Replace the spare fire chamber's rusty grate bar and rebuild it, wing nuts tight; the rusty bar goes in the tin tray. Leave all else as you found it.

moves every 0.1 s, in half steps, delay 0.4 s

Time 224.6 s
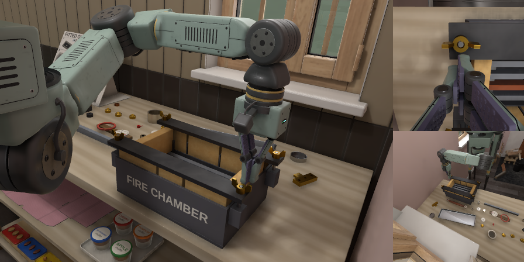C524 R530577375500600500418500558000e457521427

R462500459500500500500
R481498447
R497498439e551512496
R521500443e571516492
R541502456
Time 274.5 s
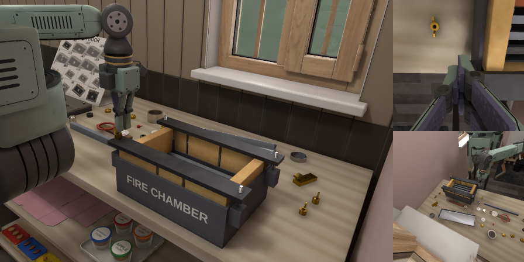C524 R455576426500600499582500443000e372524396

R510500454
R537500464
R559500484
R564500508
R555500529
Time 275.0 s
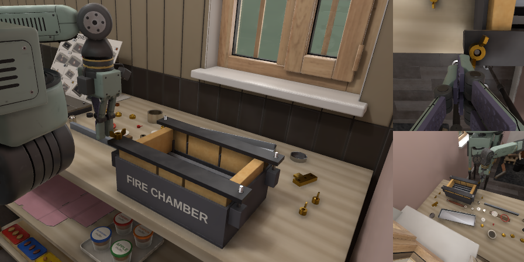C524 R448576414500600500582500443000e364526385

R538500538
R521498542
R508494538
R502478521
R497464503501500499532
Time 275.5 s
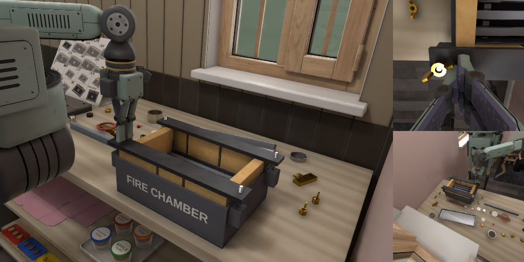C524 R461576414499600499582500443000e373520394

R484468491
R470480488
R466494490
R471502492
R484504496
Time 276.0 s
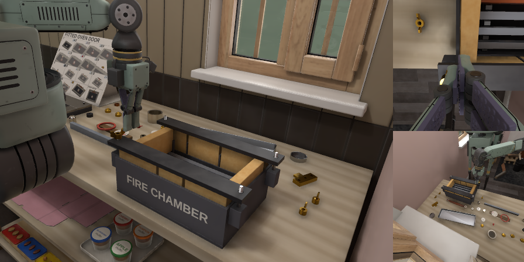C524 R463571420500600500582500443002e376518398

hold
hold
R500502500499506501500
R499506501499512501500
R499514501500516500500
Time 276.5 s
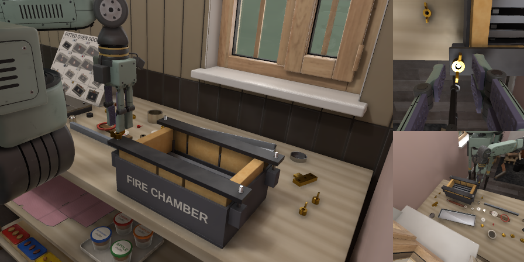C524 R457570418500600500582500443032e371520392

R500522500500516500500
R500526500500512500500
R501524501
R500514500
hold
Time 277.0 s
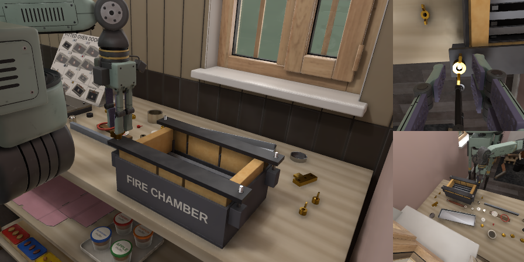C524 R456572418500600499577500436032e371522393

hold
R500500500500500500468
hold
hold
hold
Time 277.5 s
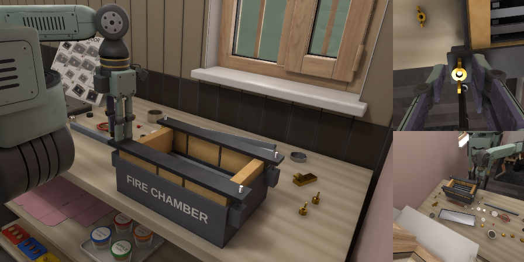C524 R456576418500600499574500433032e370524394

hold
hold
hold
hold
hold
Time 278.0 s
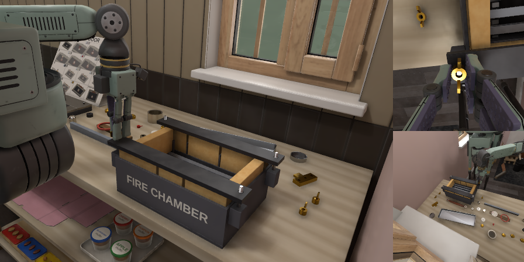C524 R456576418500600499574500433017e370524394

hold
R500484500
R499466501
R488446510501496501500
R475440521500494500500
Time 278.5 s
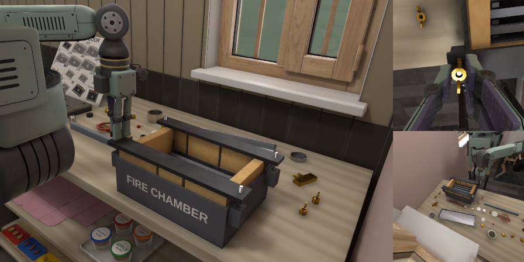C524 R456576418500600499574500433016e370524394

R457462534500492500500
R446496543500492500500
R449542540500492500500
R463578531500492500500
R477606519501492501500
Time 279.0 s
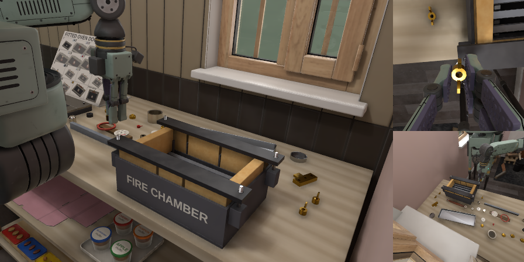C524 R453565420500600500576500435016e370521391

R485618513501492501500
R493624504
R497620500
R501602499e492556506
R501582499
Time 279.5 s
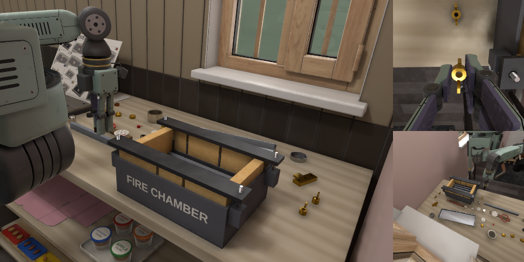C524 R443582429500600499581500441016e364530387

R501554499
R500532500
R500514500
hold
hold
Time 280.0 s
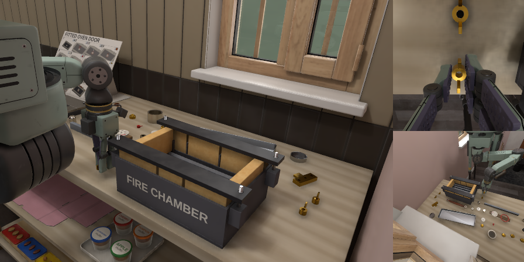C524 R442608429500600499581500442016e362544389

R500500500
hold
hold
hold
R500500500500500500511
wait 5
